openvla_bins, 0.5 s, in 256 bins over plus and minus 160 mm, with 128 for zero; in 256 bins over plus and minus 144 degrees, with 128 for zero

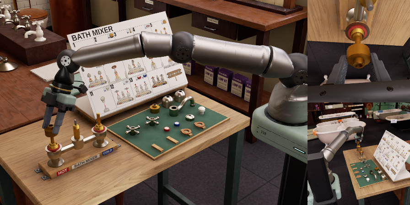R -333 81 1357, -28 95 9, 78 28 -56, 40. Base. Camera 1680, -1 -88 -47

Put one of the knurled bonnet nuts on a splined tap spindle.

128 134 130 128 128 128 69 128 128 128
